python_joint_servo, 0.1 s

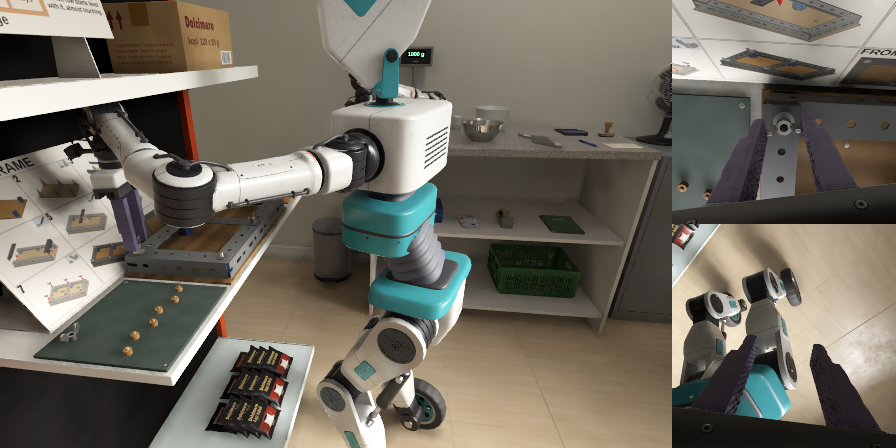R joints 101 81 -74 131 -53 110 -91, 231 -294 107, -26 14 -96, -49 -87 0, 56. L joints 94 74 -78 91 92 -106 51, 435 466 71, 0 0 -100, 55 -83 0, 37. Torso joints 316. Base. Camera -322 892 435, 47 -79 -40, -86 -51 -1
right.servo_j([1.760, 1.420, -1.293, 2.287, -0.916, 1.923, -1.595])
right.gripper.move(0.056)
left.servo_j([1.642, 1.290, -1.358, 1.589, 1.598, -1.853, 0.888])
left.gripper.move(0.037)
torso.move(0.316)
base.move(0.000, 0.000, 0.000)

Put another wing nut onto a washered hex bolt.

right.servo_j([1.760, 1.418, -1.294, 2.287, -0.916, 1.923, -1.594])
left.servo_j([1.633, 1.292, -1.360, 1.591, 1.596, -1.842, 0.888])
left.gripper.move(0.028)
